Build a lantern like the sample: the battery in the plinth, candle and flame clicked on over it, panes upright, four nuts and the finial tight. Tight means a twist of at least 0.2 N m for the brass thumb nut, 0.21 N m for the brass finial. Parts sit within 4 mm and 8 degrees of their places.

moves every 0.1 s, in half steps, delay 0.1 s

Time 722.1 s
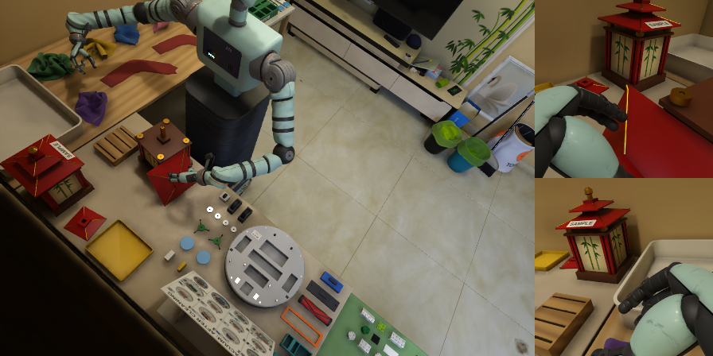C558 R362778525567558454443501418027t513512604i513567605m505537562e412744590 L475790411454561564581500559072t513503605i518418605m504419605e578761437

L527548476514470515500
L521536482509478511500
L511518491504488507500
L503504498501496502500
hold
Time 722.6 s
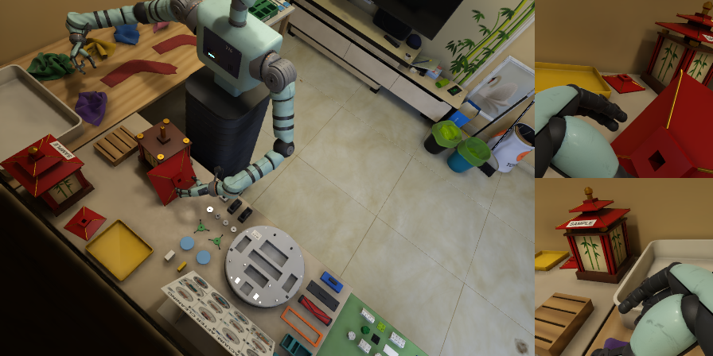C558 R362778525567558454443501418027t513512604i513567605m505537562e412744590 L480799406435549558567501574072t513503605i518418605m504419605e578766445

hold
hold
hold
L501496502
L501494502
hold
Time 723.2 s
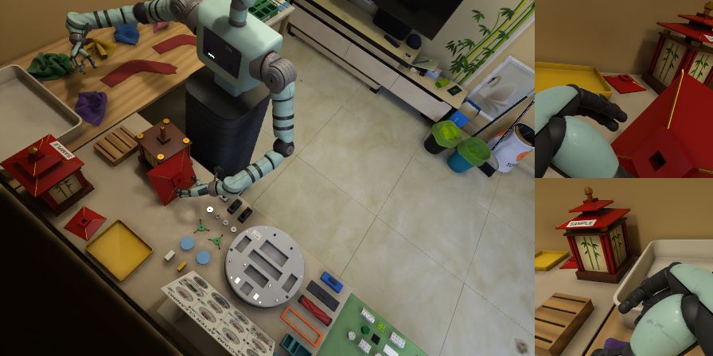C558 R362778525567558454443501418027t513512604i513567605m505537562e412744590 L480799406435549558567500575072t513503605i518418605m504419605e578766445

hold
hold
L489506509
L477516520
L476516522
L481514519500502500500
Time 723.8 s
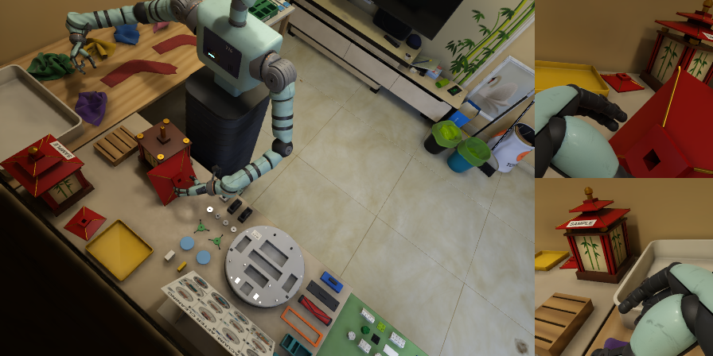C558 R362778525567558454443501418027t513512604i513567605m505537562e412744590 L476802409435549558567500575072t513503605i518418605m504419605e575768447

L485510517
L489508512
L494504506
hold
hold
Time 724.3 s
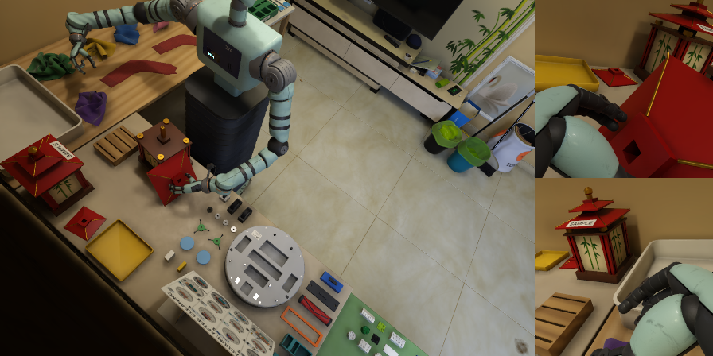C558 R362778525567558454443501418027t513512604i513567605m505537562e412744590 L473804412435549558567500574072t513503605i518418605m504419605e573769448

hold
hold
hold
L504498502
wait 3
Lt502488500i500509501m500513500
Lt502486500i500512501
